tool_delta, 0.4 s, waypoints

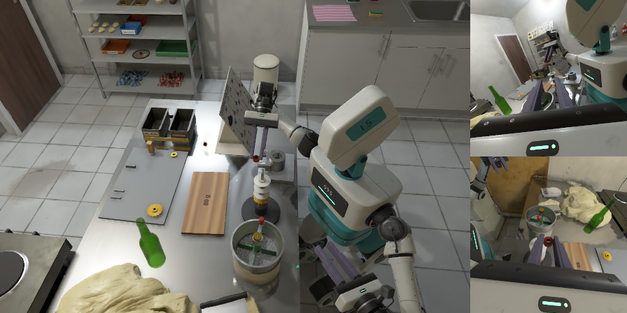R 51 894 860, -17 60 -78, -98 -1 20, 24. L 233 882 468, -40 7 91, 91 18 39, 32. Base. Camera 1210, -2 72 69, 100 3 0

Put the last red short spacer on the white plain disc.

R498467502506500496476 L500500500500500500500 B500500500
